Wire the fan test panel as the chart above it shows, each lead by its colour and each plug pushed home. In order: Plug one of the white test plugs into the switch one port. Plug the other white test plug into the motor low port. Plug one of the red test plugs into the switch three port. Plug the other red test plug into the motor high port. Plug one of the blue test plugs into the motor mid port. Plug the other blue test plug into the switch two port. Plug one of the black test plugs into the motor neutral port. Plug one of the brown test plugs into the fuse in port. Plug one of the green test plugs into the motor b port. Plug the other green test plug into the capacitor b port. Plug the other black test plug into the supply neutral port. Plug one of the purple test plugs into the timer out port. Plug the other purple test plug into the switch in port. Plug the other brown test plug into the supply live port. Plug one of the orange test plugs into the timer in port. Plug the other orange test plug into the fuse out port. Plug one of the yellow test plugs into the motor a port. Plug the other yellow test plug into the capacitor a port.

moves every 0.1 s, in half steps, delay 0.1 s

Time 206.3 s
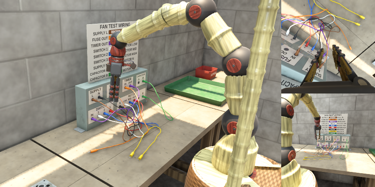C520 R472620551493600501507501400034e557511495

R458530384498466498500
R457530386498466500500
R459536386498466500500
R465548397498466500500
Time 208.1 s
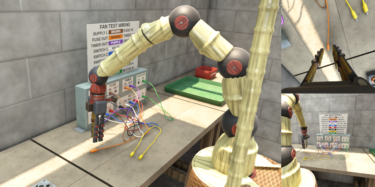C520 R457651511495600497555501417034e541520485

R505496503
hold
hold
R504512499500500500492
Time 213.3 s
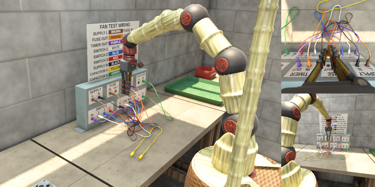C520 R486625591496600502443500418011e556519513

R479502516
R491498508
hold
hold
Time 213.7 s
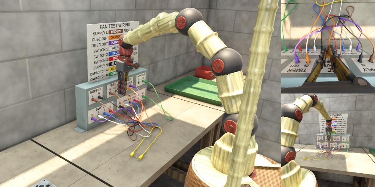C520 R482626594496600503442500418011e552522517

hold
hold
R500498498
R499496496
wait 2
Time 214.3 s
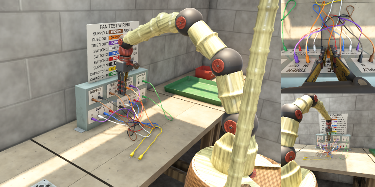C520 R482626594496600503443500418011e552522517

R502498498
hold
hold
R498496502
R495496505
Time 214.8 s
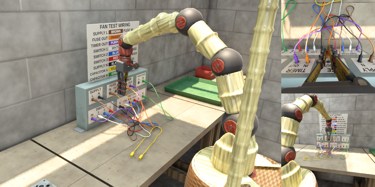C520 R482627593496600503443500418011e552522517

R493498507
R493498505
R494498503
R494496503
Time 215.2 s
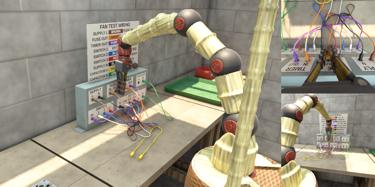C520 R480627595496600503443500418011e550524518

R493496505502500502500
R493496505503500504500
R494496503505500505500
R496494503
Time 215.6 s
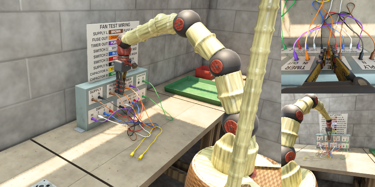C520 R479626596495600503443500418011e550524519

R492492503503500504500
R489492508
R486490511
R484490511
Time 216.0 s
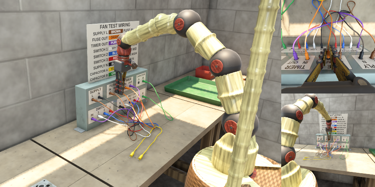C520 R479627596494600504442500418011e550524519

R484490511
R484490511
hold
hold
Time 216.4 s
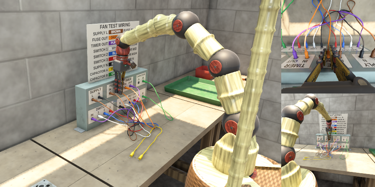C520 R478626597495600503442500418011e548526520

R493492505
R496494503
hold
hold
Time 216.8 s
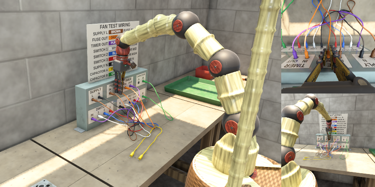C520 R478626597495600504442500418011e548526520

R496494503503500504523
hold
hold
hold
hold
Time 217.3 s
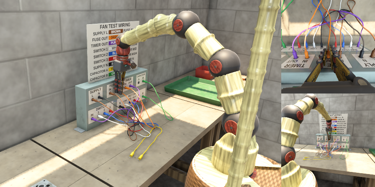C520 R478627597494600504442500418011e549525520

R502494498
hold
hold
R504494497
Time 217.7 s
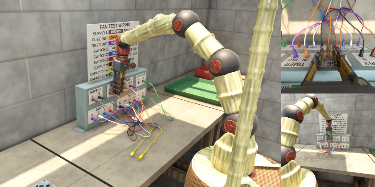C520 R477626597493600505442500418034e549525519

R505478495
R510460490500498500500
R522444476500490500500
R535446457500478500500
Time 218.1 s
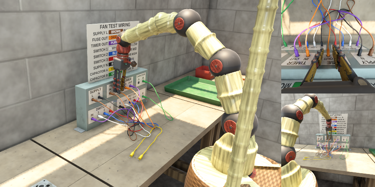C520 R478623597493600505443500418034e551523518

R540472428500462500500
R541502401500450498500
R540524383500442498500
R537530379500438498500
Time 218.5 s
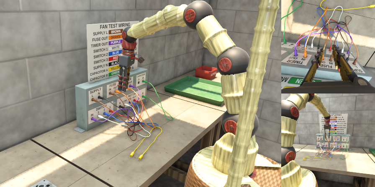C520 R485617583492600504464500407034e559514507

R539532377500436498500
R539532377497436496500
R539532377497436496500
R537534379498436498500
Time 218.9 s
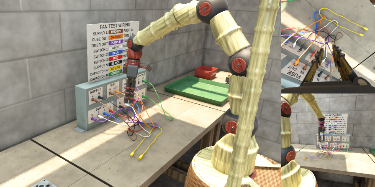C520 R493624558492600501508501400034e567508494

R539534379500438498500
R539532379500438498500
R539530377500436498500
R537532379498436498500
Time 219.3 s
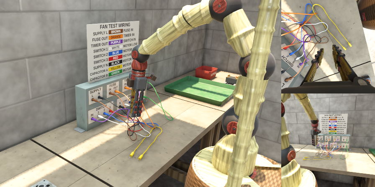C520 R500631533494600498551501414034e575505482

R536536388498440498500
R533542401498446498500
R525548424498454500500
R519552448498464500500
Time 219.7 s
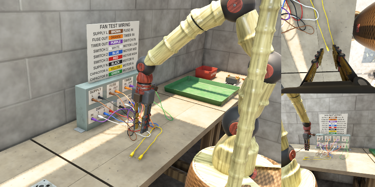C520 R507639510497600496582501443034e581504474

R511550474498478500500
R504542489500488500500
R502522500
hold
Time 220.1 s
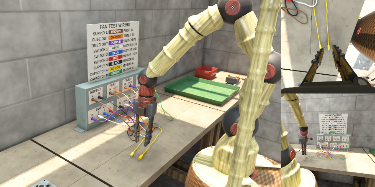C520 R509650503498600496591500459034e578506475

R504496499498500500500
hold
hold
hold
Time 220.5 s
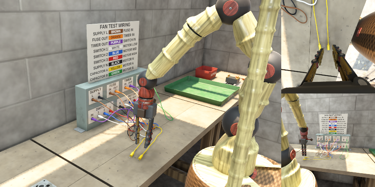C520 R509651503498600495592500460034e577506475

hold
R502496502
R503496504
hold
hold
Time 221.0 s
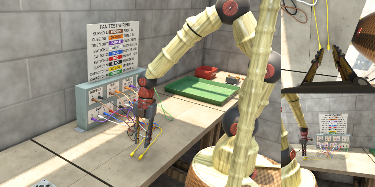C520 R509651503498600495591500460034e577506475

hold
R504514499500500500492
R504532499
R506546501500502500500
R504548501
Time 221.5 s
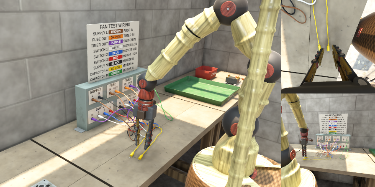C520 R510654503498600495591500460034e575507476

R506548501
R504542501
R504530501
R504522501
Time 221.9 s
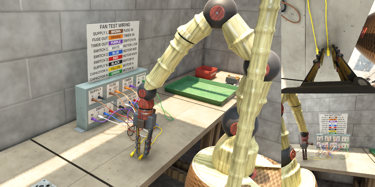C520 R510664503498600495591500459026e568511480

hold
hold
hold
R502504500500500500474
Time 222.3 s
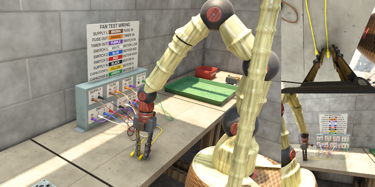C520 R510667503498600495591500459026e566512481

hold
hold
hold
hold
